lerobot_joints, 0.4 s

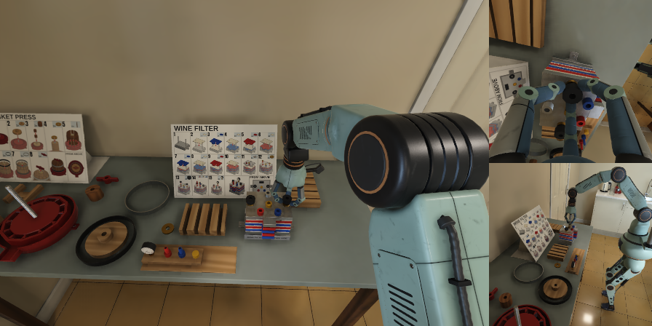R joints -9 36 82 -1 57 -153, 563 84 998, 0 0 -100, -95 32 0, 25, tips 0 -18 146, 19 10 146, -18 11 146. Torso joints 304. Base. Head 1 40. Camera 55 212 1567, 77 2 -64, 3 -100 0
{"j1.pos": -8.5, "j2.pos": 35.6, "j3.pos": 82.2, "j4.pos": -1.1, "j5.pos": 56.6, "j6.pos": -152.5, "grip.pos": 17, "thumb_x.pos": 0.0, "thumb_y.pos": -17.9, "thumb_z.pos": 146.4, "index_x.pos": 19.4, "index_y.pos": 10.0, "index_z.pos": 146.2, "middle_x.pos": -18.0, "middle_y.pos": 11.3, "middle_z.pos": 146.2, "t1.pos": 304.1, "forward.pos": 0.0, "left.pos": 0.0, "turn_left.pos": 0.0, "pan.pos": 1.4, "tilt.pos": 39.6}

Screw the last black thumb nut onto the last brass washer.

{"j1.pos": -8.5, "j2.pos": 35.9, "j3.pos": 82.0, "j4.pos": -1.1, "j5.pos": 56.5, "j6.pos": -101.9, "grip.pos": 7, "thumb_x.pos": 1.0, "thumb_y.pos": -8.9, "thumb_z.pos": 142.4, "index_x.pos": 6.6, "index_y.pos": 4.9, "index_z.pos": 140.2, "middle_x.pos": -7.9, "middle_y.pos": 3.3, "middle_z.pos": 141.2, "t1.pos": 304.0, "forward.pos": 0.0, "left.pos": 0.1, "turn_left.pos": 0.0, "pan.pos": 1.4, "tilt.pos": 39.6}
